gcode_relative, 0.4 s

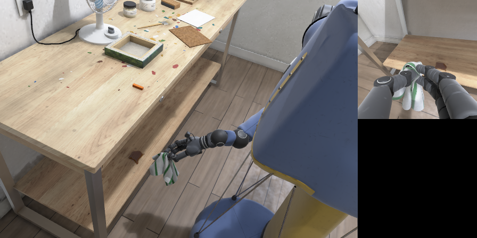R 497 -46 518, 74 26 -62, 25 -96 -11, 0, tips 0 -12 176, 15 5 178, -15 6 178. Camera 192 822 1603, 23 -70 -68, -90 -42 12

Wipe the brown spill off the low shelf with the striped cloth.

G91 G1 X-3.6 Y-16.0 Z-12.7 A-0.6 B2.3 C-3.0 S0.0
